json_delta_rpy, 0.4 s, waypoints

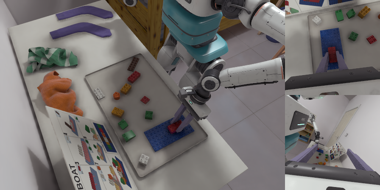R 346 -195 396, 21 97 -7, 91 -17 38, 128. L 352 391 34, 39 0 -92, -1 -100 0, 30. Base. Camera 668 667 814, -28 -50 -82, -88 48 0

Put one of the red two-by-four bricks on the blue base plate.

{"right": {"position": {"x": 0.5, "y": 0.5, "z": -0.1}}, "left": {"position": {"x": 1.3, "y": 0.0, "z": -19.2}, "rotation": {"roll": -0.1, "pitch": 0.1, "yaw": -0.1}, "grip": 0.00}}
